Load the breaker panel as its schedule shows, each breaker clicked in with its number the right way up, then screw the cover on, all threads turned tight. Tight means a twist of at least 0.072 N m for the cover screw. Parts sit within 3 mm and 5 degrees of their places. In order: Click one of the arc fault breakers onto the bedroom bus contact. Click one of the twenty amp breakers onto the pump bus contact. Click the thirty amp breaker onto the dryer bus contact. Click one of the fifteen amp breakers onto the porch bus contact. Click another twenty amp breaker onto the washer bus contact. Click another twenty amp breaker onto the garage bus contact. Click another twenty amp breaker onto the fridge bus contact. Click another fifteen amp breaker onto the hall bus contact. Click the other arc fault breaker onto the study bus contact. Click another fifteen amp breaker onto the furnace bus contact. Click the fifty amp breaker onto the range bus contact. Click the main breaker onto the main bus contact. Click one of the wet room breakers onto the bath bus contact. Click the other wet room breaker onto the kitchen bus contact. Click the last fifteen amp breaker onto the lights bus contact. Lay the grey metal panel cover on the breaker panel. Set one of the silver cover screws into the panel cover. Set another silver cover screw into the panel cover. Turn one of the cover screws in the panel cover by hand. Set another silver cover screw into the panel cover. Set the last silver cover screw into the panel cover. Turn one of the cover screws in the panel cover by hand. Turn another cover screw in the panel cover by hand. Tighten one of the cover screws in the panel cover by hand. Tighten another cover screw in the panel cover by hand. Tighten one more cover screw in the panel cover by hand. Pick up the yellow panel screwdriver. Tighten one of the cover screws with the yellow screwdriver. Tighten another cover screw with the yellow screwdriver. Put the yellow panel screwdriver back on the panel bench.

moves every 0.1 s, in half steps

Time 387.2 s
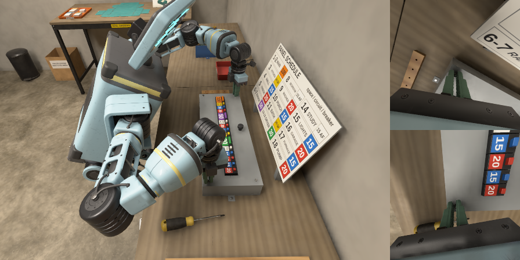C543 R509659358500600500600500510007e448622315 L548658485501600499521499402008e494603540

R501502497500624500500 L498502501502614503500
R501502497500622500500 L498502501502614503500e503510498
R499502498501622502500 L498502501501614502500
R499502498503622501500e496498500 L498502501501614502500
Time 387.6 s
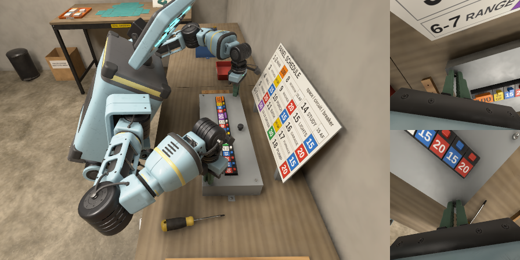C543 R509659358500600500570500429007e448621315 L548658485500600499441500419008e495606541

R499502498501622502500 L498502501501614502500
R497502499501622502500 L498504501501612502500e503512501
R497502499501622502500 L498504501501612502500
R497502499501624502500e494496499 L499504503501614502500
